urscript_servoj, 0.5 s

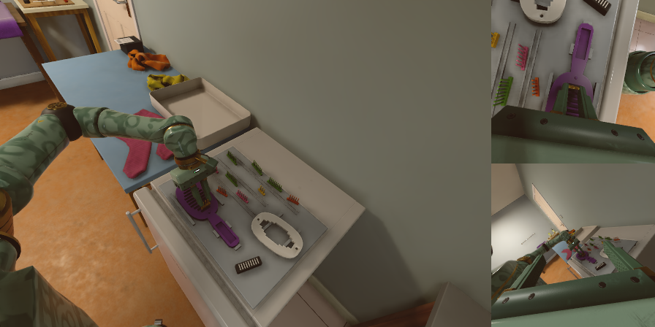R joints 21 56 20 128 -70 70 -29, 384 -195 335, 31 95 -5, 87 -30 -39, 110. L joints 73 69 -68 114 -109 86 -64, 438 291 49, 8 -42 -90, -98 -17 0, 18. Torso joints 277. Camera 300 -51 613, 42 53 -74, 84 -54 10
servoj([0.3693, 0.9771, 0.3456, 2.2277, -1.2289, 1.2198, -0.5108]) # right
rq_move(0) # right
servoj([1.2795, 1.2094, -1.1840, 1.9884, -1.9080, 1.5010, -1.1243]) # left
rq_move(212) # left
set_torso([0.277])

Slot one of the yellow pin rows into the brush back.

servoj([0.3731, 0.9783, 0.3412, 2.2269, -1.2285, 1.2194, -0.5104]) # right
servoj([1.2758, 1.2036, -1.1857, 1.9963, -1.9101, 1.4995, -1.1178]) # left
rq_move(230) # left
